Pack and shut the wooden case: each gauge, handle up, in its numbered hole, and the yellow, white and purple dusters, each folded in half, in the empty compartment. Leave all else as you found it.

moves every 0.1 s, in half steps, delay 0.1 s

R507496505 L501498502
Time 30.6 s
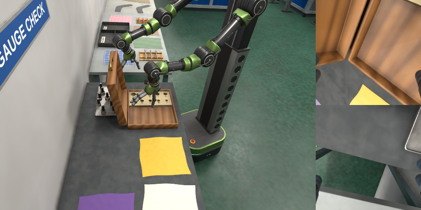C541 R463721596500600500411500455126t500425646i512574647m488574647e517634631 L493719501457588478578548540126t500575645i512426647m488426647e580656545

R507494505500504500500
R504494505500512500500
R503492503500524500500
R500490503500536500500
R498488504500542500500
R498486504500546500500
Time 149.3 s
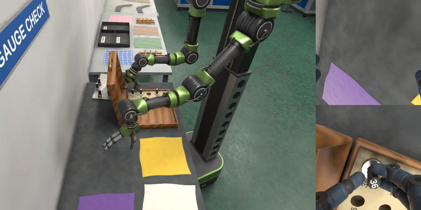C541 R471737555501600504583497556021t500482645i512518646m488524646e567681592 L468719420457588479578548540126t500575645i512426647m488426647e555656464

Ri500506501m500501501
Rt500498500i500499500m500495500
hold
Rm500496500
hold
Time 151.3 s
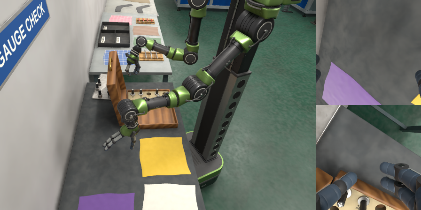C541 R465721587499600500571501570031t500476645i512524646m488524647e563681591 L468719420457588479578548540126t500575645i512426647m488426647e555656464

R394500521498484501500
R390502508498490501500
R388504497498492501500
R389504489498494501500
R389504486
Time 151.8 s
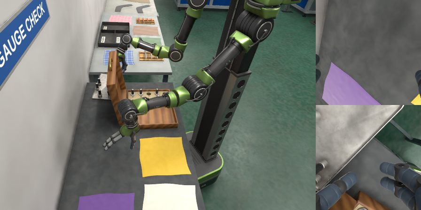C541 R441722589499600498565502576031t500476645i512524646m488524647e539678594 L468719420457588478578548539126t500575645i512426647m488426647e556656464

R390504484498496501500
R390506484498494501500
R392508483
R400512484500496503500
R415516485
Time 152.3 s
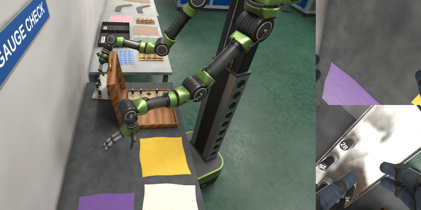C541 R417724585499600497562503578031t500476645i512524646m488524647e515668595 L468719420457588478578548539126t500575645i512426647m488426647e556656464

R436518484
R455514489
R476508491
hold
hold
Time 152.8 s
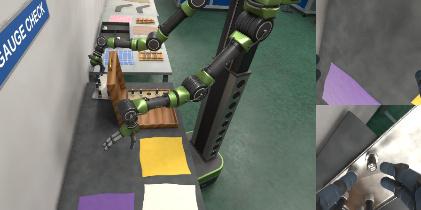C541 R407728583499600497562503579031t500476645i512524646m488524647e505661594 L468719420457588478578548539126t500575645i512426647m488426647e556656464

R503498500
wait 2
R503506500
R503514500
R503526500
R503534500
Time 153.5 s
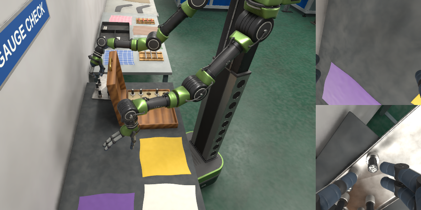C541 R407729583498600497562503579031t500476645i512524646m488524647e505661594 L468719420457588478578548539126t500575645i512426647m488426647e556656464

R503538500
R504534499
R503526500
R503518500
R503508500
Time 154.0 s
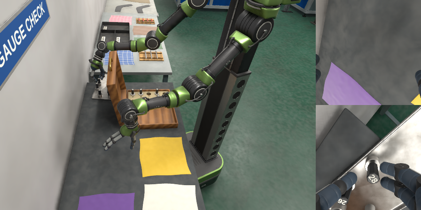C541 R407737583498600497562503579031t500476645i512524646m488524647e503659594 L468719420457588478578548539126t500575645i512426647m488426647e556656464

hold
hold
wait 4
R503498497
hold
hold
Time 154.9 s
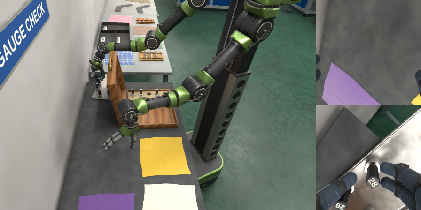C541 R407738583498600497562503579031t500476645i512524646m488524647e503659594 L468719420457588478578548539126t500575645i512426647m488426647e556656464

hold
Rt500504500i500496500m500496500
Ri500495500m500495500
Rt500505500m500495500
Rt500505500i500495500m500495500
Rt500504500i500495500m500495500
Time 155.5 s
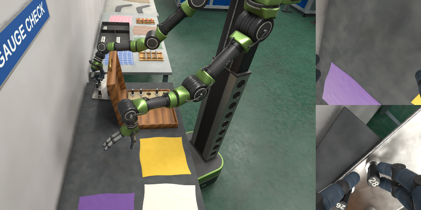C541 R407738583498600497562503579021t500481645i512519646m488519647e503659594 L468719420457588478578548539126t500575645i512426647m488426647e556656464

Rt500505500m500495500
Rt500505500i500495500m500495500
Ri500495500m500495500
Rt500505500i500495500m500495500
Rt500500501i500495500m500499500
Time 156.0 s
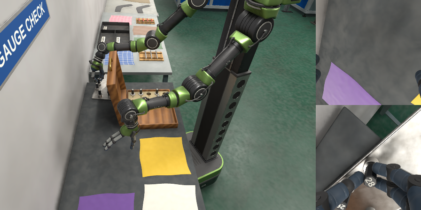C541 R407738583498600497562503579009t500487646i512513647m488513647e503659594 L468719420457588478578548539126t500575645i512426647m488426647e556656464

Rt500506497i500496498m500495498
Rt500513493i500491495m500489495
Rt500519490i500487493m500485493
R503496500
Ri500486495
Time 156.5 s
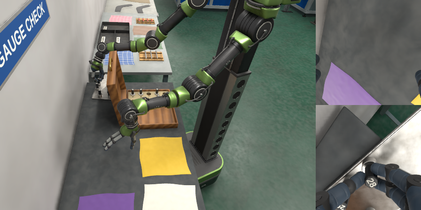C541 R407738583498600497562503579005t500489644i512512646m488512646e503659594 L468719420457588478578548539126t500575645i512426647m488426647e556656464

Rt500515493
hold
hold
R504476499
R504454499
